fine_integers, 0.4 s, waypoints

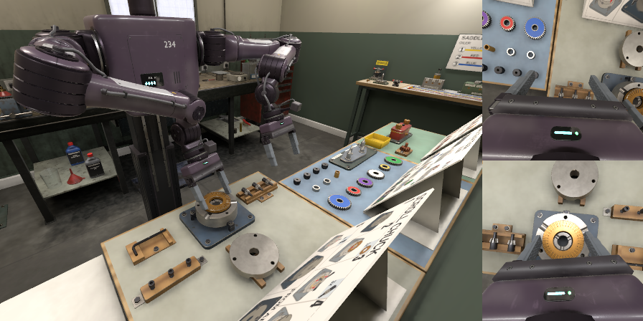R 403 2 945, 52 10 -85, 19 -98 1, 86. L 441 251 1015, 45 3 -89, 7 -100 0, 110. Base. Camera 859 -283 1375, -67 55 -49, 63 77 1
40294,231,94518,-29613,-2832,-8542,8621,44113,25136,101474,-30366,-1070,-7296,11000,0,0,0

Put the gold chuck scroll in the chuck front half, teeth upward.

40304,230,93831,-29600,-2834,-8554,7621,44102,25132,101477,-30352,-1065,-7295,11000,-11,3,-1
